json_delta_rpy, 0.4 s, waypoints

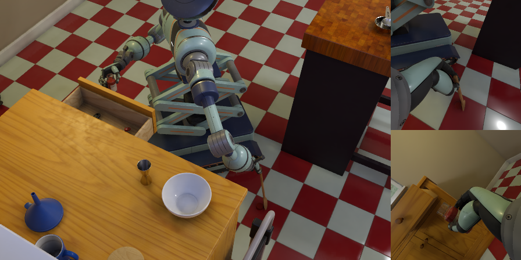R 424 -12 612, 0 100 -1, 100 0 5, 36, tips 15 21 124, 20 72 125, 4 72 126, -12 72 122. L -211 459 264, -49 31 -82, 8 95 31, 0, tips 16 -48 120, 22 -68 129, 4 -57 125, -10 -43 56. Camera 441 1560 2081, -17 -62 -77, -96 27 0

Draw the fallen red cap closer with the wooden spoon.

{"right": {"position": {"x": 0.1, "y": 0.2, "z": 0.4}, "grip": 0.22, "thumb": {"thumb_x": 0.7, "thumb_y": 22.9, "thumb_z": -6.0}, "index": {"index_x": 0.2, "index_y": -10.2, "index_z": -2.1}, "middle": {"middle_x": -0.2, "middle_y": -7.8, "middle_z": -2.5}, "ring": {"ring_x": 0.1, "ring_y": -3.8, "ring_z": -0.9}}, "left": {"position": {"x": 20.8, "y": -10.6, "z": 1.2}, "rotation": {"roll": 0.0, "pitch": 0.5, "yaw": -1.4}, "thumb": {"thumb_x": 2.1, "thumb_y": -7.6, "thumb_z": -3.6}, "index": {"index_x": -1.4, "index_y": 10.2, "index_z": -2.1}, "middle": {"middle_x": 0.1, "middle_y": -2.2, "middle_z": 1.0}, "ring": {"ring_x": 0.0, "ring_y": 0.4, "ring_z": 0.4}}}
